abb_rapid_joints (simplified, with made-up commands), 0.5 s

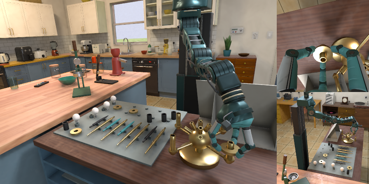R joints -25 60 37 18 -60 151, 651 290 120, 1 -1 -100, -65 -76 0, 49, tips 0 -32 152, 28 16 152, -29 17 152. Torso joints 745. Base. Camera 1202 289 481, -82 -48 -31, -49 87 -6
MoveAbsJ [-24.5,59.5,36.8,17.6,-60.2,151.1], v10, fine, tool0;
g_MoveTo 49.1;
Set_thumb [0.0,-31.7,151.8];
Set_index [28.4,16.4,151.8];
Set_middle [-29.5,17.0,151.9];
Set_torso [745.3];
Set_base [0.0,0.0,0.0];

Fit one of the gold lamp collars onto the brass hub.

MoveAbsJ [-24.5,60.1,30.5,18.8,-54.7,149.0], v60, fine, tool0;
g_MoveTo 34.4;
Set_thumb [0.0,-10.6,143.2];
Set_index [3.2,1.9,139.3];
Set_middle [-3.5,0.0,138.9];
